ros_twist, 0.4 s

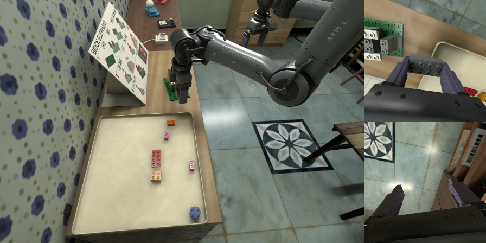R 463 7 127, 0 0 -100, 0 100 0, 94. L 333 460 100, 0 0 -100, -97 23 0, 62. Base. Camera -139 708 609, 54 -29 -79, -45 -89 3

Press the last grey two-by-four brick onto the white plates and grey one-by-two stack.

right_twist: {linear: {x: 0.000, y: 0.000, z: 0.000}, angular: {x: 0.00, y: 0.00, z: 0.00}}
right_gripper: {position: 0.094}
left_twist: {linear: {x: 0.225, y: -0.082, z: -0.003}, angular: {x: 0.00, y: 0.01, z: 0.09}}
left_gripper: {position: 0.052}
cmd_vel: {linear: {x: 0.000, y: 0.000}, angular: {z: 0.000}}
